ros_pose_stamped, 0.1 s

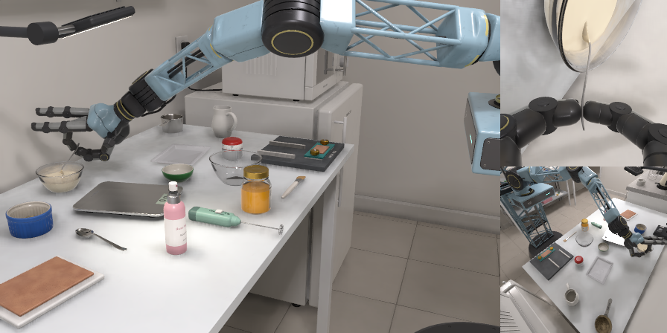R 1133 105 76, 78 18 -60, 44 52 73, 0, tips 0 -14 158, 30 121 160, 0 9 160, -30 125 157. Camera 264 1147 492, 32 -89 -34, -94 -34 0
pose: {position: {x: 1.1334, y: 0.1053, z: 0.0765}, orientation: {x: 0.400, y: 0.799, z: 0.284, w: 0.348}}
gripper: {position: 0.0000}
thumb: {thumb_x: 0.0000, thumb_y: -0.0143, thumb_z: 0.1580}
index: {index_x: 0.0303, index_y: 0.1211, index_z: 0.1602}
middle: {middle_x: 0.0000, middle_y: 0.0089, middle_z: 0.1604}
ring: {ring_x: -0.0303, ring_y: 0.1246, ring_z: 0.1570}

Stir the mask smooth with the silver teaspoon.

pose: {position: {x: 1.1322, y: 0.1110, z: 0.0860}, orientation: {x: 0.368, y: 0.816, z: 0.263, w: 0.359}}
gripper: {position: 0.0005}
thumb: {thumb_x: 0.0000, thumb_y: -0.0132, thumb_z: 0.1566}
index: {index_x: 0.0303, index_y: 0.1243, index_z: 0.1572}
middle: {middle_x: 0.0000, middle_y: 0.0055, middle_z: 0.1580}
ring: {ring_x: -0.0303, ring_y: 0.1240, ring_z: 0.1574}
